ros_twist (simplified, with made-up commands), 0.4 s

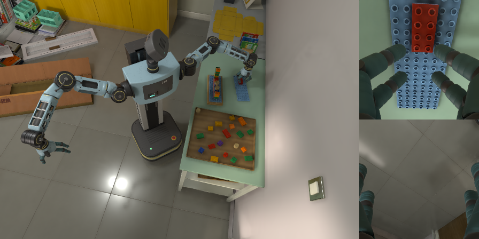R 214 -671 229, 0 0 -100, 0 100 0, 112, tips 19 -66 131, 19 66 131, -19 66 131, -19 -66 131. L 159 709 67, 0 0 -100, 42 91 0, 30, tips 19 24 129, 19 -22 129, -19 -22 130, -19 24 130. Base. Camera 844 -306 1358, -40 27 -88, 47 88 5

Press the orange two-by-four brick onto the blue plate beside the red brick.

right_twist: {linear: {x: 0.001, y: 0.000, z: 0.000}, angular: {x: 0.00, y: 0.00, z: 0.00}}
right_gripper: {position: 0.112}
right_thumb: {thumb_x: 0.000, thumb_y: 0.000, thumb_z: 0.000}
right_index: {index_x: 0.000, index_y: 0.000, index_z: 0.000}
right_middle: {middle_x: 0.000, middle_y: 0.000, middle_z: 0.000}
right_ring: {ring_x: 0.000, ring_y: 0.000, ring_z: 0.000}
left_twist: {linear: {x: 0.198, y: -0.136, z: 0.003}, angular: {x: -0.02, y: 0.00, z: 0.29}}
left_gripper: {position: 0.036}
left_thumb: {thumb_x: 0.000, thumb_y: 0.005, thumb_z: 0.000}
left_index: {index_x: 0.000, index_y: -0.004, index_z: 0.000}
left_middle: {middle_x: 0.000, middle_y: -0.004, middle_z: 0.000}
left_ring: {ring_x: 0.000, ring_y: 0.003, ring_z: 0.003}
cmd_vel: {linear: {x: 0.000, y: 0.000}, angular: {z: 0.000}}
